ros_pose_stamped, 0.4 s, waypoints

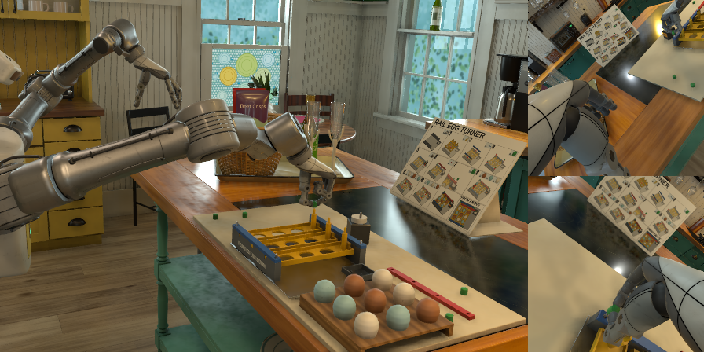R 819 -141 98, 0 0 -100, 100 0 0, 1, tips 18 39 122, 19 63 123, 7 49 68, -11 47 60. L 543 360 296, 0 0 -100, -94 34 0, 104, tips 9 10 133, 25 -112 135, 6 -113 135, -11 -113 131. Base. Camera 56 -1334 561, 44 86 -27, 89 -44 4
right_pose: {position: {x: 0.8192, y: -0.1411, z: 0.0977}, orientation: {x: 0.707, y: 0.707, z: -0.001, w: 0.002}}
right_gripper: {position: 0.0008}
right_thumb: {thumb_x: 0.0178, thumb_y: 0.0387, thumb_z: 0.1216}
right_index: {index_x: 0.0189, index_y: 0.0627, index_z: 0.1227}
right_middle: {middle_x: 0.0073, middle_y: 0.0487, middle_z: 0.0676}
right_ring: {ring_x: -0.0108, ring_y: 0.0469, ring_z: 0.0602}
left_pose: {position: {x: 0.5426, y: 0.3604, z: 0.2958}, orientation: {x: 0.575, y: -0.818, z: 0.002, w: 0.001}}
left_gripper: {position: 0.1037}
left_thumb: {thumb_x: 0.0088, thumb_y: 0.0100, thumb_z: 0.1331}
left_index: {index_x: 0.0249, index_y: -0.1124, index_z: 0.1349}
left_middle: {middle_x: 0.0065, middle_y: -0.1126, middle_z: 0.1353}
left_ring: {ring_x: -0.0113, ring_y: -0.1132, ring_z: 0.1313}
base: {forward: 0.0000, left: 0.0000, turn_left: 0.000}

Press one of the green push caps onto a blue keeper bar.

right_pose: {position: {x: 0.8201, y: -0.1428, z: 0.0814}, orientation: {x: 0.707, y: 0.707, z: -0.001, w: 0.002}}
right_gripper: {position: 0.0000}
right_thumb: {thumb_x: 0.0207, thumb_y: 0.0664, thumb_z: 0.1083}
right_index: {index_x: 0.0246, index_y: 0.0375, index_z: 0.1066}
right_middle: {middle_x: 0.0073, middle_y: 0.0483, middle_z: 0.0679}
right_ring: {ring_x: -0.0108, ring_y: 0.0462, ring_z: 0.0605}
left_pose: {position: {x: 0.5431, y: 0.3604, z: 0.2954}, orientation: {x: 0.576, y: -0.818, z: 0.001, w: 0.002}}
